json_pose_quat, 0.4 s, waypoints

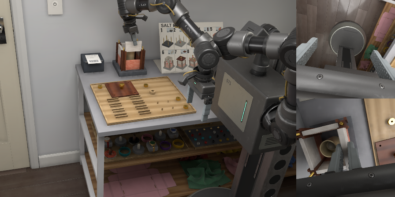R 327 -741 198, -26 1 -97, 2 100 0, 11. L 370 112 307, 0 0 -100, 0 -100 0, 110. Base. Camera 933 1040 982, -32 -79 -52, -94 33 8
{"right": {"position": [0.327, -0.741, 0.198], "rotation": [0.132, -0.010, -0.991, -0.002], "gripper": 0.011}, "left": {"position": [0.370, 0.112, 0.307], "rotation": [0.000, 1.000, 0.000, 0.000], "gripper": 0.110}, "base": [0.000, 0.000, 0.000]}

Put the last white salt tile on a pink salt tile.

{"right": {"position": [0.327, -0.740, 0.162], "gripper": 0.000}}
